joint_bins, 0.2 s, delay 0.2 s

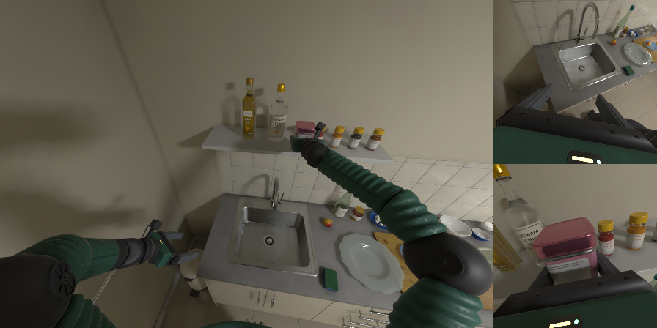R joints 32 45 68 75 77 -34 69, 800 -141 689, 95 1 -32, 1 -100 -1, 73. L joints 28 7 -16 141 66 46 48, 391 284 420, 52 -37 -77, -57 -82 1, 100. Torso joints 970. Base. Head 8 38. Camera 120 13 1060, 78 11 -62, 14 -99 0

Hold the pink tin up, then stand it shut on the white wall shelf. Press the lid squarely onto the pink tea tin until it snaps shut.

116 142 125 105 130 131 114 147 128 128 128 128 128 128 128 231 128 128 128 128 128 128
